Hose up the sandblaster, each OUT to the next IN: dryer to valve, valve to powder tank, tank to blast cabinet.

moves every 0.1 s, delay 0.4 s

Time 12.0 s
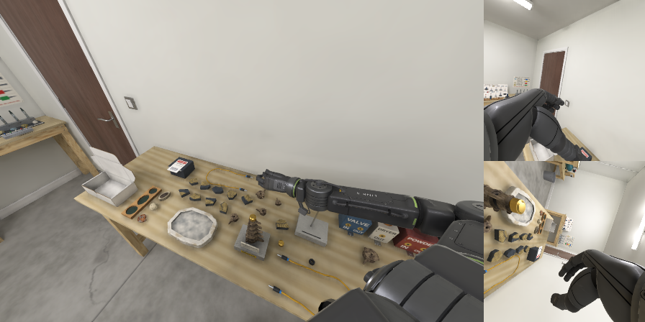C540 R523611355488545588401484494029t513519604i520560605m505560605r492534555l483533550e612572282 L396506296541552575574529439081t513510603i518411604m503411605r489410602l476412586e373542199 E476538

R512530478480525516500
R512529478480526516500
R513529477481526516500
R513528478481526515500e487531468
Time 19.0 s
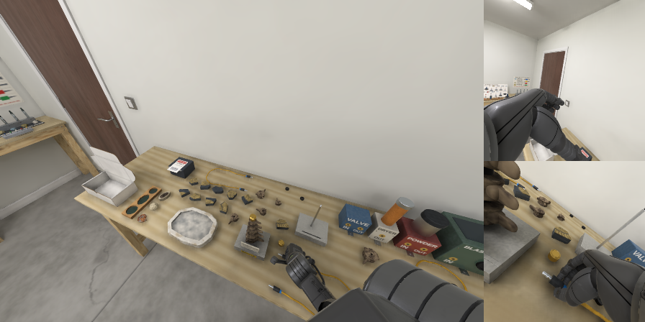C540 R546683315489599506545500590009t513528604i520551605m506549605r492534551l482533547e573623225 L396506297541552575574529439081t513510603i518411604m503411605r489410602l476412586e373542199 E476538

R539435507518501507500t501514495e526464476
R543444524515502508500e530473496 L501500500
R547456534511507509500m499492496r499501499l500501499e531483512
R552472532504515511500
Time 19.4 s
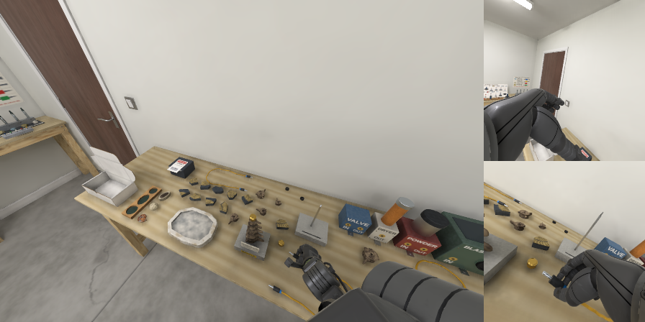C540 R554667309482597518554494584010t513528604i520551605m506550605r492533549l482533545e580615215 L396506297541552575574529439081t513510603i518411604m503411605r489410602l476412586e373542199 E476538

R555486524499523513500
R555496513496528514500
R553502504494531514500r500501499
R550505497493532514500e494509506
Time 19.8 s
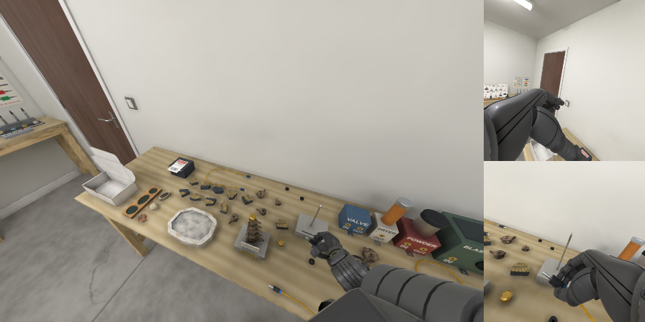C540 R568650316475591533559487580009t513528604i520551605m506549605r492535548l482535543e589605211 L396506297541552575574529439081t513510603i518411604m503411605r489410602l476412586e373542200 E476538

R549507493492533514500e493510506
R547509489492533514500e494509506
R545509487492533514500e495508507
R543508485491532514500e501504508
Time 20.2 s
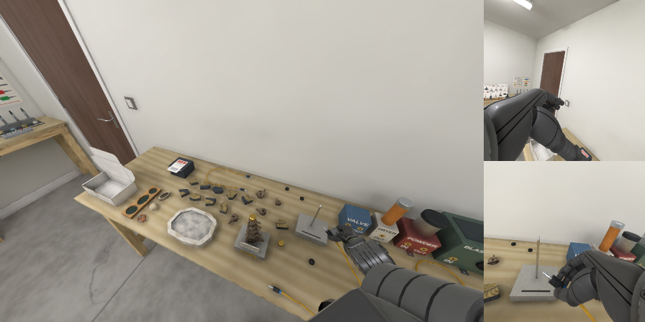C540 R584649320472588537580500560009t513528604i520551605m506549605r491535547l482535543e592606215 L396506297541552575574529439081t513510603i518411604m503411605r489410602l476412586e373542199 E476538

R543507486491532514500e505503512
R545507492488529513500e515498522
R549508499486526512500e529488532
R554516502484521506500e541474538
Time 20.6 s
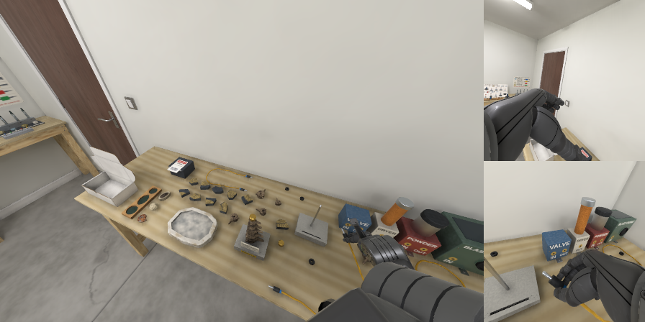C540 R599651317471587540594518528009t513528604i520551605m506549605r491536547l482535543e590608217 L396506297541552575574529439081t513510603i518411604m503411605r489410602l476412586e373543199 E476538

R559524501483518500500e545466540
R560532494483516495500e535472536
R558534487484515492500e521484531
R551532483486513491500e510495525
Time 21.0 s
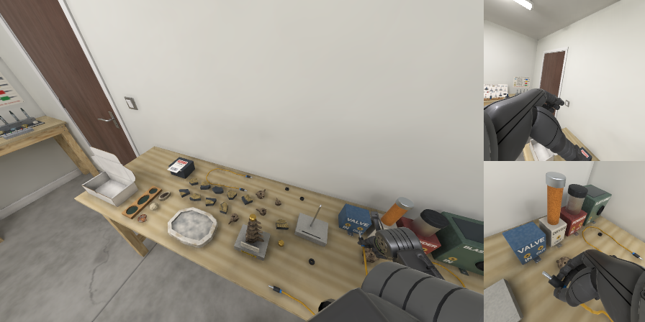C540 R613654315471588538594534495009t513528604i520551605m506549605r491536547l482535543e594608222 L396506297541552575574529439081t513510603i518411604m503411605r489410602l476412586e373543199 E476538

R543530483489511492500e504501521
R532526488491509493500e501504520
R523521494494506495500e502501519
R514514498e502499514
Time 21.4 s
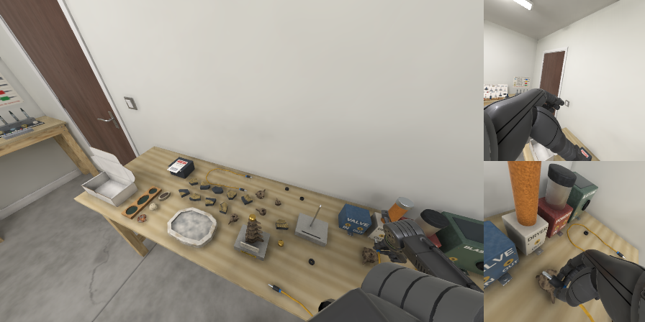C540 R631664313479594526592528473009t513528604i520551605m506549605r491536547l482535543e605600233 L396506297541552575574529439081t513510603i518411604m503411605r489410602l476412586e372542199 E476538

R507507499498502498500e502498508
Rt501512496i499494498m499494497
Rt501510497i499495498
Rm500495497
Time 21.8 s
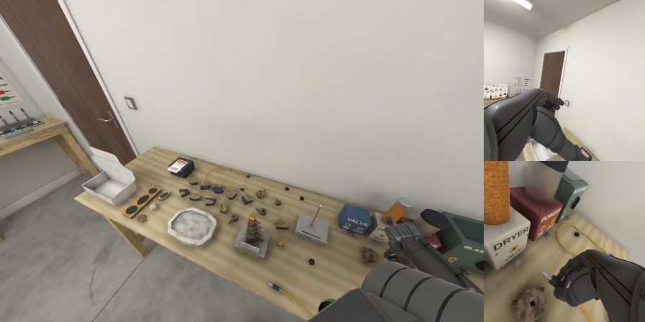C540 R642672309488598518591519463009t513528604i520551605m506549605r491536547l482535543e607600240 L396506297541552575574529439081t513510603i518411604m503411605r489410602l476412586e372542199 E476538

hold
Rm500495498
hold
hold
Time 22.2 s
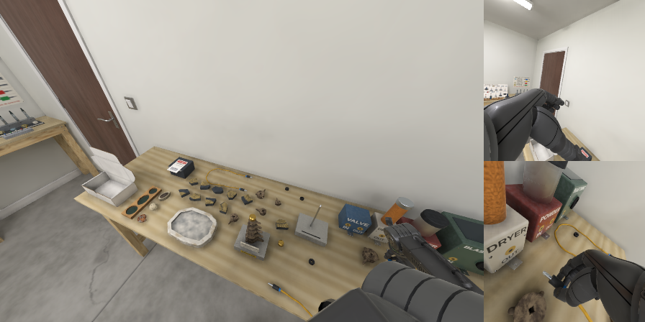C540 R643673309489598517590517461009t513528604i520551605m505549605r491536547l482535543e607599242 L396506297541552575574529439081t513510603i518411604m503411605r489410602l476412586e372542199 E476538

R499500499
hold
hold
R503501505500499500500
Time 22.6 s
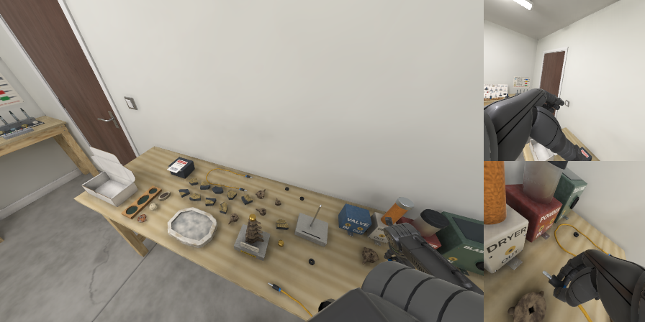C540 R643673309489598517591517461010t513528604i520551605m505549605r491536547l482535543e607599242 L396506297541552575574529439081t513510603i518411604m503411605r489410602l476412586e372542199 E476538

R506503512499498501500
R510506521498498501500
R512507526497498502500
R514507529497498501500
R514506527498498501500t501512496m500493497
R512504523499498501500t501514495i499494498
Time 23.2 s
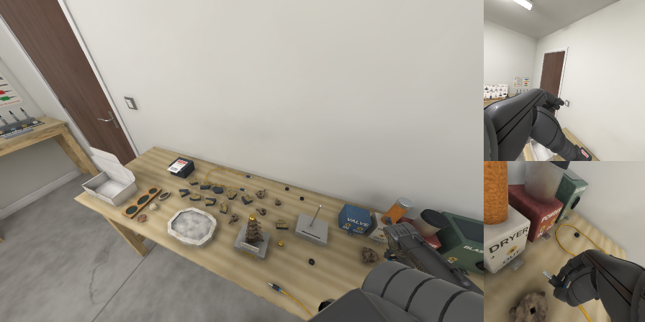C540 R643674311489598517591517462010t513528604i520551605m505549605r491536547l482535543e607600244 L396506297541552575574529439081t513510603i518411604m503411605r489410602l476412586e372542199 E476538

R509502518i498493498m499492496
R507500513
R505499509t500512496i499494498m499493497
R504499507t500509497i500495499m500495498
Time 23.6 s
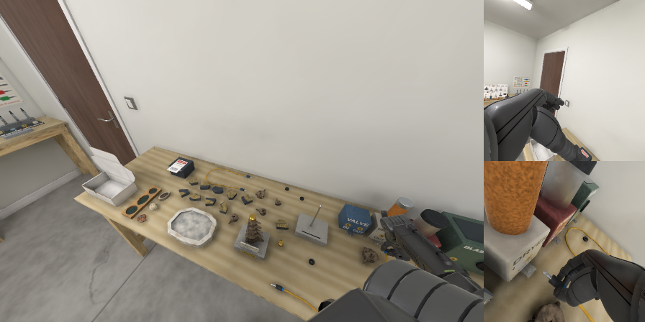C540 R647676319487598514591518463010t513528604i520551605m506549605r491536547l482535543e606601255 L396506297541552575574529439081t513510603i518411604m503411605r489410602l476412586e372542199 E476538

R503499505
R502499504t500510497
R501499503
R501499502
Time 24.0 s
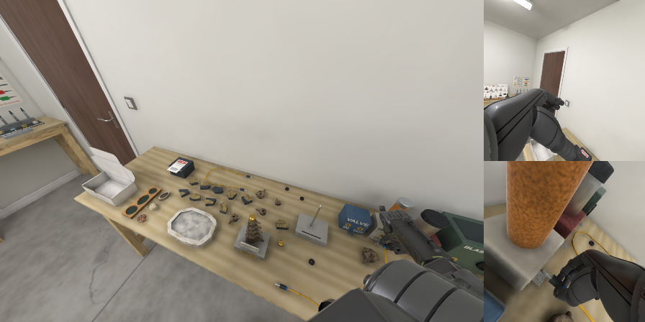C540 R650677324486598513592518464009t513528604i519551605m505549605r491536547l482535543e605601262 L396506297541552575574529439081t513510603i518411604m503411605r489410602l476412586e372542199 E476538

hold
hold
hold
R499499500t500513496i499493498m499493497r500500501
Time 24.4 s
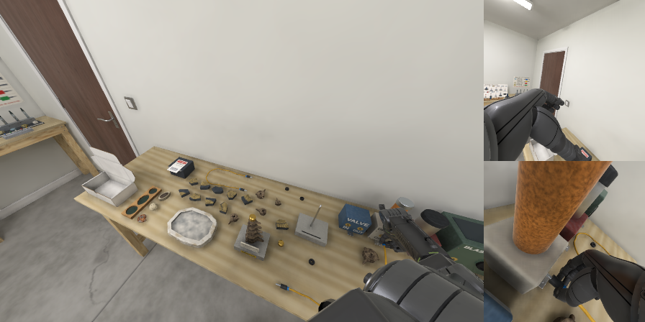C540 R650677326486598513592518464010t513528604i520551606m506549605r491536547l482535543e605601265 L396506297541552575574529439081t513510603i518411604m503411605r489410602l476412586e372542199 E476538

R498499500t501521492i498489496m499489495l500500501
R497499502t502527488i497486494m499487493
R498499503i497485494m499487493
R499499505501500499500t503530484i498483492m499484491
R501499505503500499500t503533482i498481491m499483490r500501499l500500499
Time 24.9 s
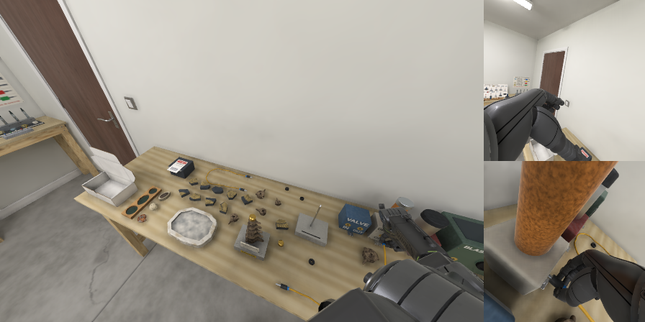C540 R651677326486598513592518464010t513528604i520552606m505549605r491536547l482535543e605601265 L396506297541552575574529439081t513510603i518411604m503411605r489410602l476412586e372542199 E476538

R501499506504500498500t504536479i497479490m500481489
R501500507506499498500t505537478i497479491m499482489
R501499509506499498500
R500499510506499498500m499481490
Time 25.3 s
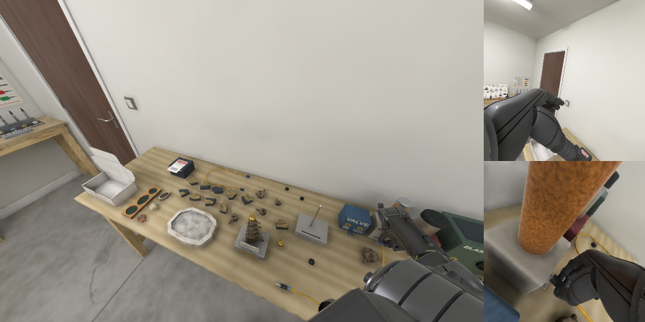C540 R650677327486598513592518464008t513529604i519552605m504548605r491536548l481535544e604601266 L396506297541552575574529439081t513510603i518411604m503411605r489410602l476412586e372542199 E476538

R500498509
R500498510
R501498511
R501499512
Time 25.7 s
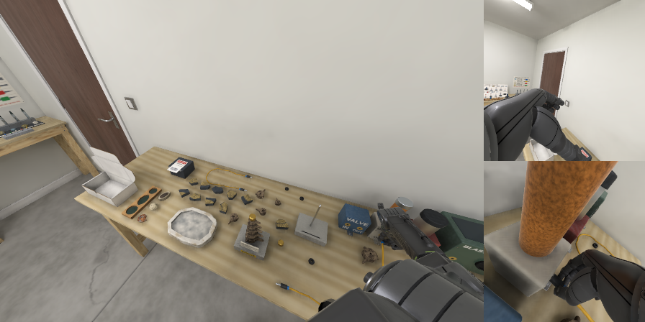C540 R651677329488598518592518465007t514530604i518552605m505548605r491536547l481535543e604602266 L396506297541552575574530439081t513510603i518411604m503411605r489410602l476412586e372543200 E476538

R501499514
R500498515i500477490m501479488
R500499516
hold
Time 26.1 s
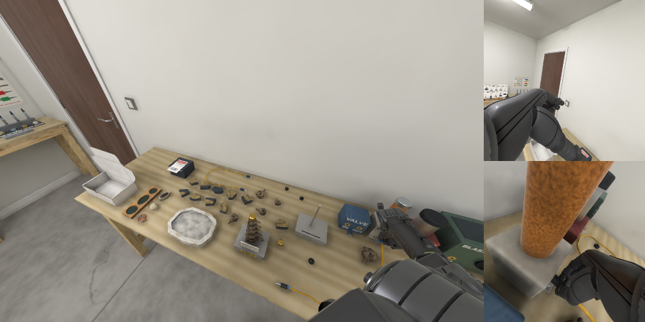C540 R651677330489597520592517465007t512531604i516553606m503549606r491536547l481535543e604602267 L396506297541552575574530439081t513510603i518411604m503411605r489410602l476412586e372543200 E476538

R500499514
R499498511
R499497510
hold
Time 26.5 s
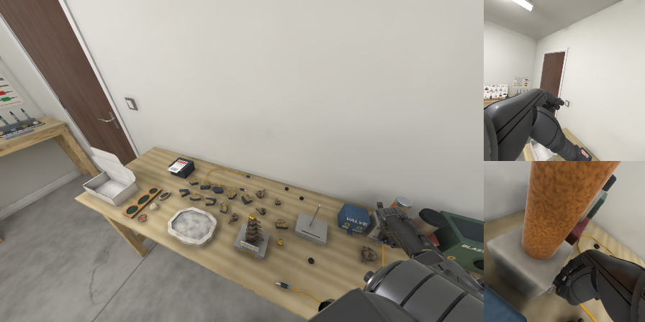C540 R651677332489597520592517465007t511532604i520553606m503550606r491536547l481535543e603602269 L396506297541552575574530439081t513510603i518411604m503411605r489410602l476412586e372543201 E476538

hold
hold
R499498507
R500499503
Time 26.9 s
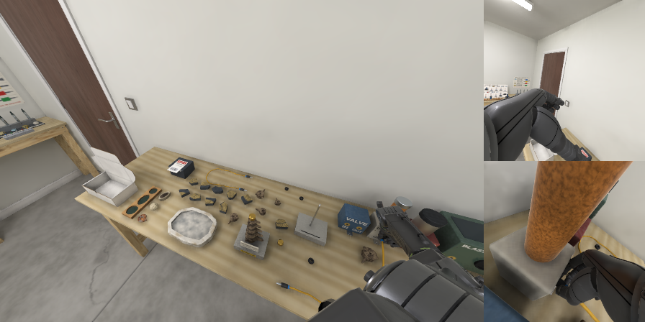C540 R651677332489597520592517465007t511532603i521553606m503550606r491536547l481535543e603602269 L396506297541552575574530439081t513510603i518411604m503411605r489410602l476412586e372543201 E476538

R500499499
R500499497
R500499496
R499500497
hold
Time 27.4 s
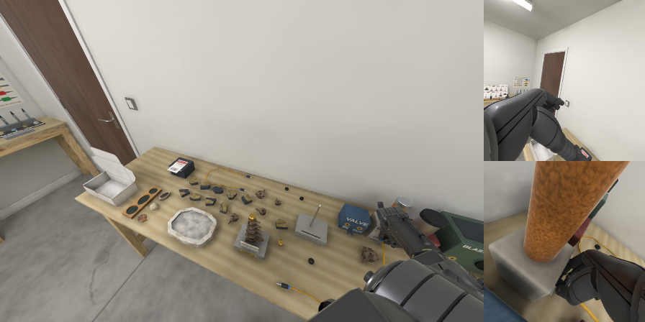C540 R652677331489597520592517465007t512532604i522553606m504550606r491536547l481535543e603602268 L396506297541552575574530439081t513510603i518411604m503411605r489410602l476412586e372543200 E476538

R499499498
hold
Rt505536477m499478487
hold
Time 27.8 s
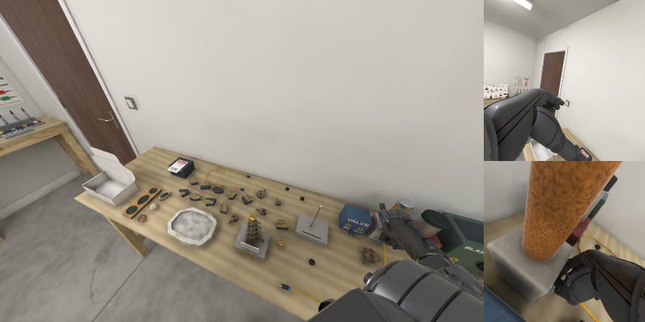C540 R652677329489597521592518466007t513532604i522553606m504550606r491536547l481535543e604602264 L396506297541552575574529439081t513510603i518411604m503411605r489410602l476412586e372542199 E476538

hold
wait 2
Rt503533481i494479491m498481489r500499501l501500501
Rt501517492i496490496m499492495r500498502l501498502
Rt499495500i497502499m499505499r500499505l500499504
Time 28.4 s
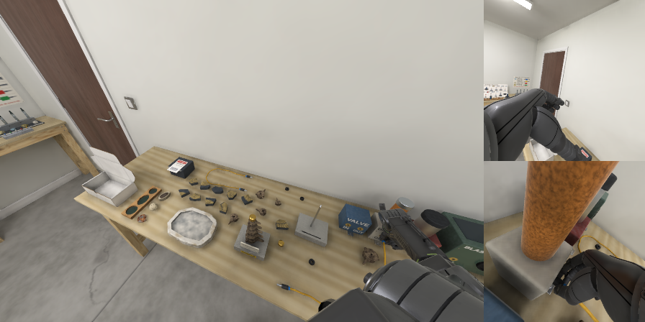C540 R652677329489597521592518466007t514531604i523553606m506550606r491536547l481535543e604602264 L396506296541552575574529439081t513510603i518411604m503411605r489410602l476412586e372542199 E476538

Rt498488500i497507499m500510499r500499505l500499504
Rt498486500i499508499m499511499l500499503
Rt498489501i498507500m500508500l500500502
Rt499496500i499503500m500503500r500500502
Ri499500500l501500501
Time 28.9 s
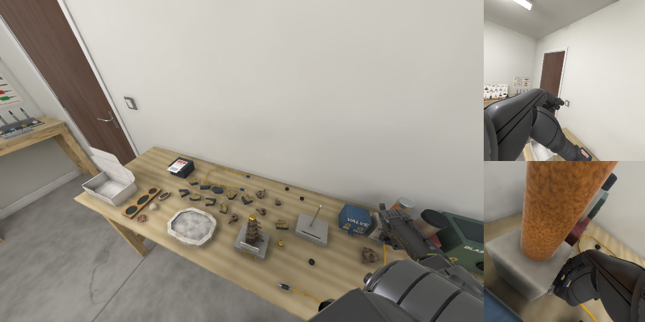C540 R652677329489597521592518466011t514529604i521554606m506552605r492535550l482534545e604602264 L396506296541552575574529439081t513510603i518411604m503411605r489410602l476412586e372542199 E476538

R499496496i500499500m500499500r500500502l501500501
R498489491500499499500e509492485
R492482485500496497500l500500501
R483479480500491493500r500499501
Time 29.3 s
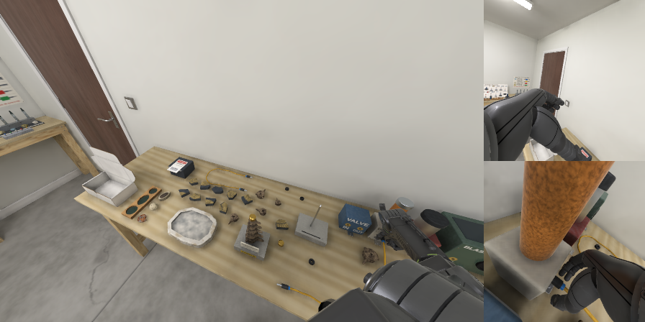C540 R652677329489597521592518466031t512517604i520561605m505561605r492534553l481534548e604602264 L396506297541552575574529439081t513510603i518411604m503411605r489410602l476412586e372542199 E476538

R472481479500486490500
R461486480500480487500
R451492483501476486500
R444496485501473486500e501495463
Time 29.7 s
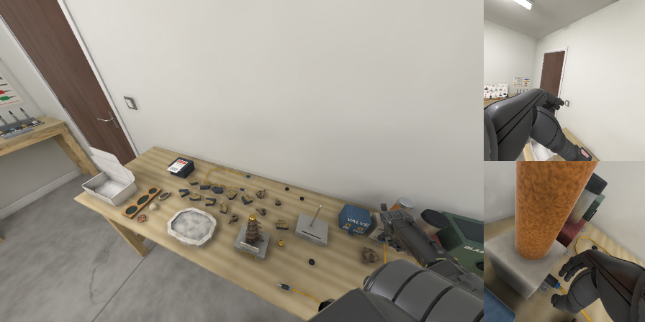C540 R651674326491597521593516468030t512518604i520560605m505560605r492534555l482533549e606600260 L396506296541552575574529439081t513510603i518411604m503411605r489410602l476412586e372542199 E476538

R439499486502472487500e499496467
R436499485501472488500e499496472
R434499484501472489500e498497475
R432498482500472490500e498497479
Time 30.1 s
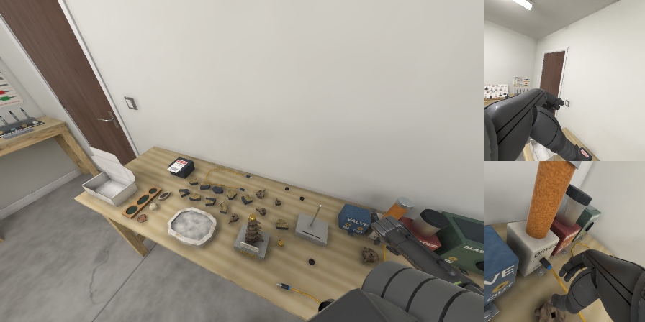C540 R639670321500598520599502488030t512518604i520560605m505560605r492534555l482533549e609598247 L396506297541552575574529439081t513510603i518411604m503411605r489410602l476412586e372542199 E476538

R430498480500472492500e493502476
R429499479499472494500e483512469
R428499478499473496500e479515466
R427499478498473498500
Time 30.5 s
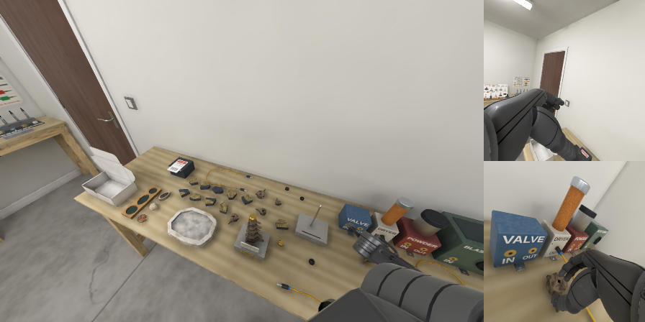C540 R620669317508597521598488518030t512518604i520560605m505560605r492534555l482533549e608596237 L396506297541552575574529439081t513510603i518411604m503411605r489410602l476412586e372542199 E476538

R427498478498473500500
R427498477497474501500e495500489
R428498476495474503500e498499495
R428497475494475504500
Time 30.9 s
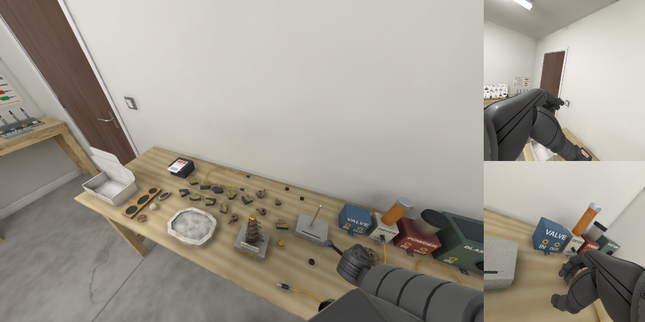C540 R598669310508597523587482545030t512518604i520560605m505560605r492534555l482533549e605599229 L396506297541552575574529439081t513510603i518411604m503411605r489410602l476412586e373542199 E476538

R429496473493475504500e500502502
R431494472493475505500e500503505
R437495473492477505500e500504507
R444499475492479505500e498506507
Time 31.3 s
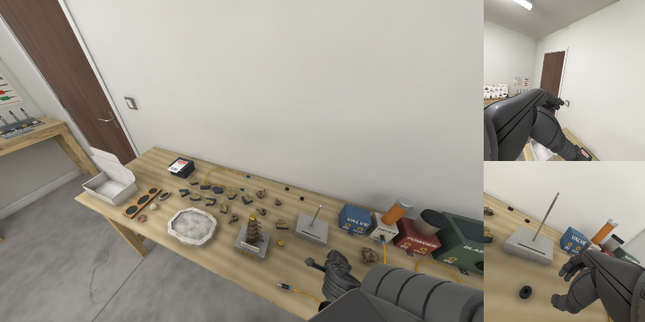C540 R575668303502598520571485568030t512518604i520560605m505560605r492534555l482533549e602600224 L396506297541552575574529439081t513510603i518411604m503411605r489410602l476412586e373542199 E476538

R454505479493482504500e495509506
R466514483495486503500e494510505
R478516489497491502500
R489512494498495501500
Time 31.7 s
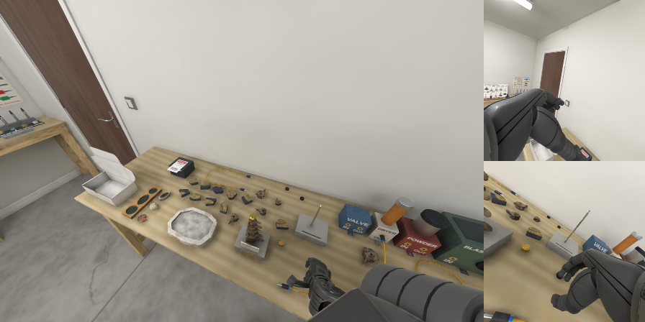C540 R554666295493599512552493585030t512518604i520560605m505560605r492534555l482533549e602601224 L396506297541552575574529439081t513510603i518411604m503411605r489410602l476412586e373542199 E476538

hold
hold
R500501499
hold
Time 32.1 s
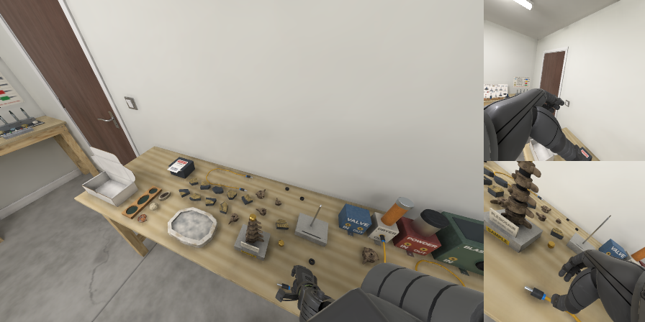C540 R543670290489599506540499592030t512518604i520560605m505560605r492534555l482533549e600604226 L396506297541552575574529439081t513510603i518411604m503411605r489410602l476412586e373542199 E476538

hold
R500512501500496500500
R498523502500493500500
R497532503500491500500
R497533503500491501500
R498530502500493501500
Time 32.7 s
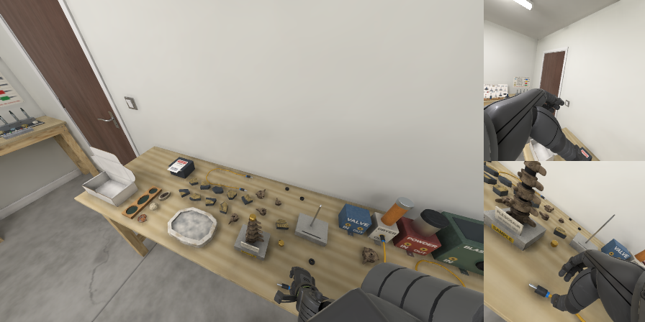C540 R542671289489599505539500592030t512518604i520560605m505560605r492534555l482533549e599605226 L396506297541552575574529439081t513510603i518411604m503411605r489410602l476412586e373542199 E476538

R498525501500495501500e497506508
R499518500
R500512500
R501507500
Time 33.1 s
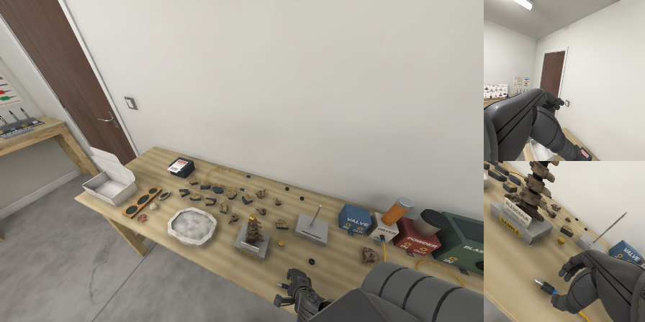C540 R541679290489599504531500595030t512518604i520560605m505560605r492534555l482533549e598607228 L396506297541552575574529439081t513510603i518411604m503411605r489410602l476412586e373542199 E476538

hold
hold
R501501499499500500500m500501501
hold
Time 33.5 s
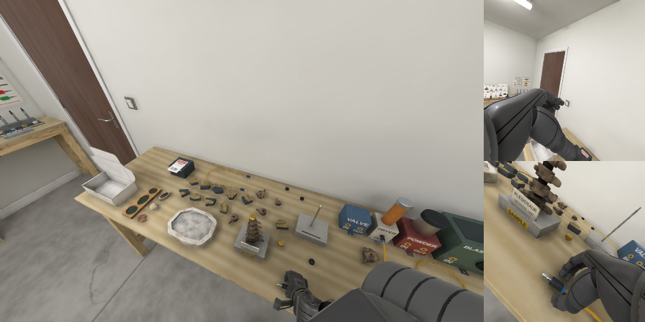C540 R541686291488599504527500596030t512518604i520560605m505560605r492534555l482533549e597609230 L396506297541552575574529439081t513510603i518411604m503411605r489410602l476412586e373542199 E476538

hold
Rm500501502
hold
R501499499
R502498500
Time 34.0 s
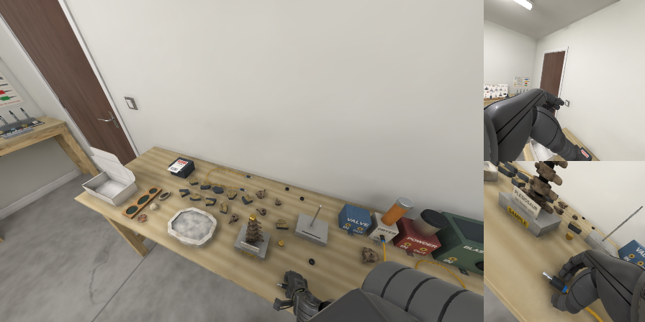C540 R541687291488599504527500596029t512518604i520560605m505560604r492534555l482533549e597609230 L396506297541552575574529439081t513510603i518411604m503411605r489410602l476412586e373543199 E476538

hold
R502500500
R502502500
R501503500m500501500
hold
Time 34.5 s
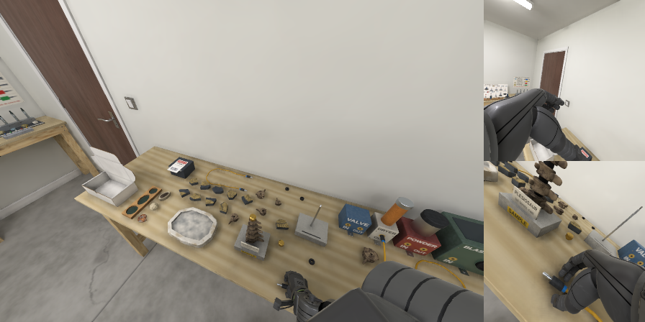C540 R541686291488599503527500596029t512518604i520560605m505560606r492534555l482533549e597609230 L396506297541552575574529439081t513510603i518411604m503411605r489410602l476412586e373542199 E476538

R501503499
Rm500502501
hold
hold
Rt500504500i500496500m500496500
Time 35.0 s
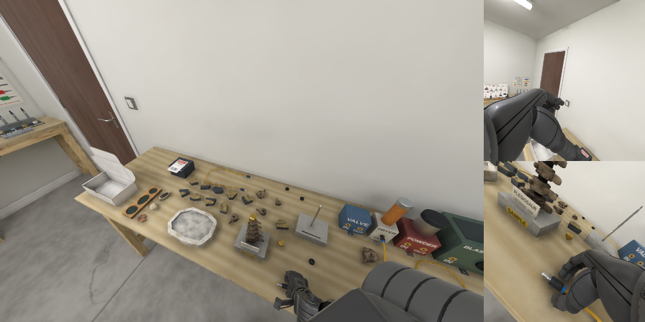C540 R541686291488599503527500596029t512518604i520560605m505560605r492534555l482533549e597609230 L396506297541552575574529439081t513510603i518411604m503411605r489410602l476412586e373542199 E476538

hold
Ri500496500m500495500
Rt500503500i500496500
Ri500496500m500496500
Rt500503500i500496500m500496500
Ri500496500
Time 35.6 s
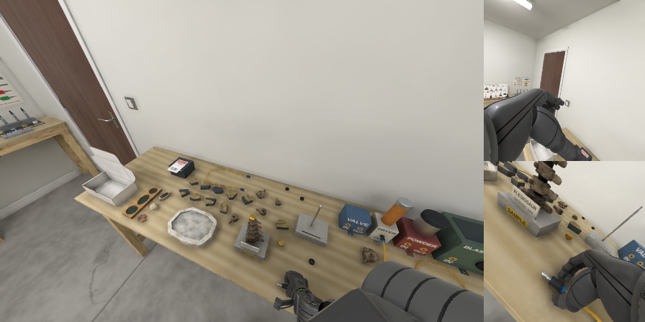C540 R541686291488599503527500596024t512521604i520557605m506558605r492534555l482533549e597609230 L396506297541552575574529439081t513510603i518411604m503411605r489410602l476412586e373542199 E476538

Rt500503501i500496500m499497501
Rt500503500i500496500m499497501
Rt500504500i500495500m500497501
Rt500499500i500501500m500496501
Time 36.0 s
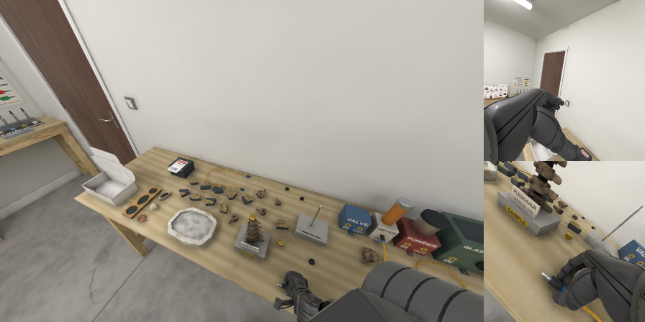C540 R541687291488599503527500596017t512524604i520553605m506555604r492534555l482533549e597609230 L396506297541552575574529439081t513510603i518411604m503411605r489410602l476412586e373542199 E476538

Ri500501500m500496501
Rm500496501
Rm500495500
Rm500495500
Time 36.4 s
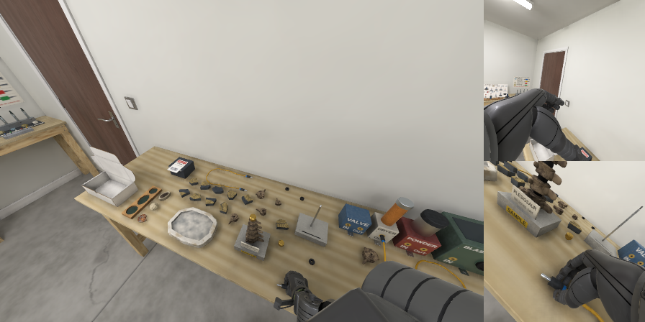C540 R541686291488599503527500596013t512525605i520550606m505552605r492534555l482533549e597609230 L396506297541552575574529439081t513510603i518411604m503411605r489410602l476412586e373542199 E476538

Rm500495500
Rt501507499i499496499m500499500
Rt501514496i499494498m499498498r500500498l501500499
Rt502519494i499492497m499496497l501500498
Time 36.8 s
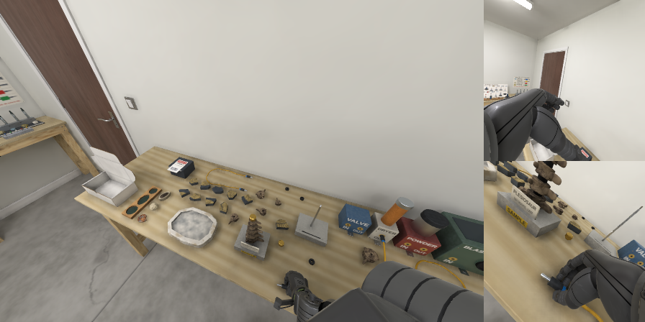C540 R541686291488599503527500596013t512524605i520551606m506548605r492534555l482533549e597609230 L396506297541552575574529439081t513510603i518411604m503411605r489410602l476412586e373542199 E476538

Rt501516495r500500497
R502496500m500493498l500500498
R504486501500502500500i498492498r500500498l500500498
R510474505501506502500r500500498
